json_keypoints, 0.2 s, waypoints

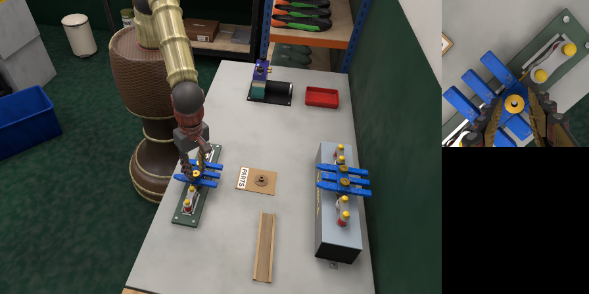R 363 -671 889, 0 0 -100, -70 -71 0, 34. Base. Camera 544 -1264 1623, -11 69 -72, 99 16 0
{"arm": {"points": [362.3, -670.3, 1009.2, 381.7, -651.6, 889.2, 343.7, -690.1, 889.2]}, "base": [0.0, 0.0, 0.000]}

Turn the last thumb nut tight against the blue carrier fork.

{"arm": {"points": [361.9, -669.6, 1013.4, 372.4, -644.8, 893.4, 352.1, -694.9, 893.4]}, "base": [0.0, 0.3, 0.000]}
